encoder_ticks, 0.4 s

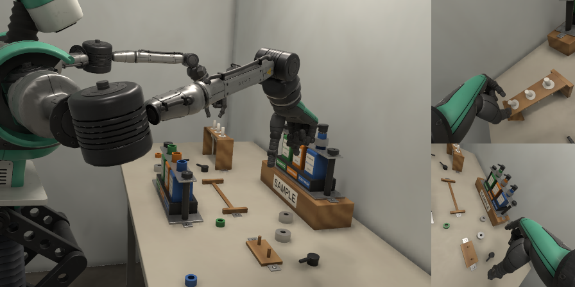R joints 112 84 -91 102 98 -66 -7, 508 -382 1038, 0 -1 -100, 91 42 -1, 71, tips 15 -12 123, 15 105 124, 6 43 75, -10 41 66, -21 39 59. L joints 104 35 -102 42 103 -52 -7, 732 319 971, -1 1 -100, -98 21 1, 16, tips 15 -25 125, 15 -69 126, 6 -43 75, -10 -40 66, -22 -39 60. Torso joints 231. Base. Camera -45 -1045 1293, 48 83 -27, 87 -49 6
3318,3007,1017,3208,3165,1298,1963,71,15,-12,123,15,105,124,6,43,75,-10,41,66,-21,39,59,3236,2442,889,2527,3224,1454,1967,16,15,-25,125,15,-69,126,6,-43,75,-10,-40,66,-22,-39,60,231,0,0,2048

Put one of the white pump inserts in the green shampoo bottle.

3318,3008,1017,3208,3164,1298,1963,72,15,-12,123,15,105,124,6,43,74,-10,41,65,-21,38,59,3200,2440,899,2522,3220,1484,1963,7,15,-32,125,15,-63,126,6,-43,74,-10,-40,66,-21,-39,60,231,0,0,2048
